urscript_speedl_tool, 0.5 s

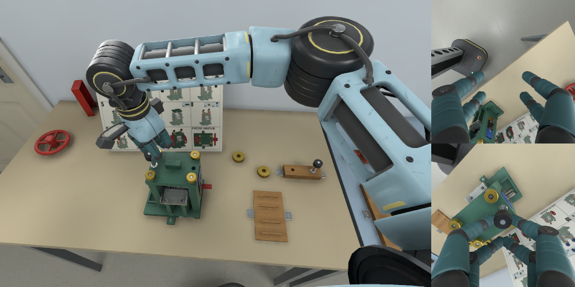R -143 407 307, 5 100 6, -76 0 65, 17, tips 19 -17 130, 19 16 131, -19 5 127, -19 -5 127. L -459 358 84, 1 100 0, -72 1 70, 56, tips 19 36 131, 19 -36 131, -19 -36 131, -19 36 131. Base. Camera 1486, 0 78 62, 100 0 0

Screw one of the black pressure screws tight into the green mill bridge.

speedl(in_tool([0.021, -0.033, -0.001, 0.19, 0.01, 2.14]), a=5) # right
rq_move(251) # right
set_thumb([0.000, 0.000, 0.000]) # right
set_index([0.000, 0.000, 0.000]) # right
set_middle([0.000, 0.000, 0.000]) # right
set_ring([0.000, 0.000, 0.000]) # right
speedl(in_tool([0.000, 0.000, 0.000, 0.00, 0.00, 0.00]), a=5) # left
rq_move(126) # left
set_thumb([0.000, 0.000, 0.000]) # left
set_index([0.000, 0.000, 0.000]) # left
set_middle([0.000, 0.000, 0.000]) # left
set_ring([0.000, 0.000, 0.000]) # left
set_base([0.000, 0.000, 0.000])
